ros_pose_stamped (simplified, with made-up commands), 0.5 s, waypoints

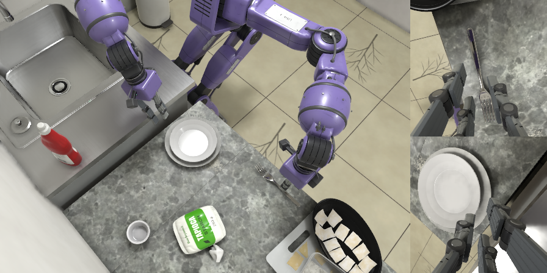R 441 344 125, -18 34 -92, 46 -80 -38, 12. L 239 765 83, 0 0 -100, 99 14 0, 26. Camera 660 854 1044, -28 -35 -90, -81 58 3
right_pose: {position: {x: 0.4411, y: 0.3441, z: 0.1249}, orientation: {x: -0.949, y: -0.248, z: 0.042, w: 0.190}}
right_gripper: {position: 0.0125}
left_pose: {position: {x: 0.2393, y: 0.7652, z: 0.0827}, orientation: {x: 0.655, y: 0.756, z: -0.001, w: 0.001}}
left_gripper: {position: 0.0260}

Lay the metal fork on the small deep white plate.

right_pose: {position: {x: 0.4387, y: 0.3497, z: 0.1169}, orientation: {x: -0.953, y: -0.226, z: 0.047, w: 0.196}}
left_pose: {position: {x: 0.2390, y: 0.7651, z: 0.0827}, orientation: {x: 0.655, y: 0.756, z: 0.000, w: 0.000}}
